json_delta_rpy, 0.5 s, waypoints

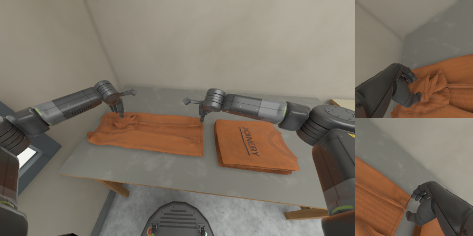R 554 -112 107, 0 0 -100, 100 -7 0, 39, tips 15 20 124, 21 74 125, 4 74 125, -13 73 121, -27 76 109. L 576 344 95, -11 5 -99, -91 -41 8, 34, tips 15 -23 124, 21 -71 125, 4 -72 125, -13 -72 122, -28 -74 109. Base. Head 2 44. Camera 98 4 576, 68 2 -73, 4 -100 0

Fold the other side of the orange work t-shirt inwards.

{"right": {"position": {"x": 0.1, "y": -0.8, "z": -0.3}, "thumb": {"thumb_x": -0.2, "thumb_y": -0.4, "thumb_z": -0.2}, "index": {"index_x": 0.0, "index_y": 0.1, "index_z": 0.0}, "middle": {"middle_x": -0.1, "middle_y": -0.2, "middle_z": 0.3}, "ring": {"ring_x": 0.0, "ring_y": 0.1, "ring_z": 0.0}, "little": {"little_x": 0.1, "little_y": -0.4, "little_z": -0.1}}, "left": {"position": {"x": 42.7, "y": -56.6, "z": -20.1}, "rotation": {"roll": 4.5, "pitch": -3.2, "yaw": 21.8}, "thumb": {"thumb_x": 0.1, "thumb_y": 0.3, "thumb_z": 0.0}, "index": {"index_x": 0.0, "index_y": -0.1, "index_z": 0.0}, "middle": {"middle_x": 0.0, "middle_y": 0.2, "middle_z": -0.1}, "ring": {"ring_x": 0.0, "ring_y": 0.1, "ring_z": 0.0}, "little": {"little_x": 0.1, "little_y": 0.2, "little_z": 0.0}}, "base": {"forward": 0.1, "left": 0.0, "turn_left": 0.0}, "head": {"pan": -0.2, "tilt": 0.0}}
